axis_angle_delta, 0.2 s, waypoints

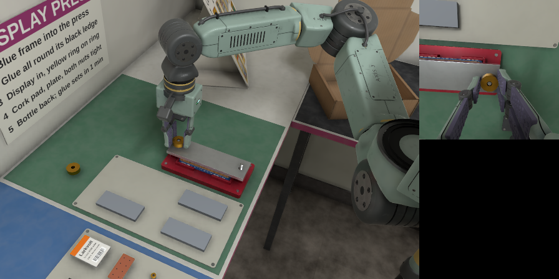R 663 70 62, 0 0 -100, 93 36 0, 28. Base. Camera 222 516 661, 45 -57 -69, -75 -66 6

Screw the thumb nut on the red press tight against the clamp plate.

position: 0.1 0.0 0.0; rotation: 0.00 0.00 -1.00 21.0; gripper: 2.3
base: 0.0 0.0 0.0
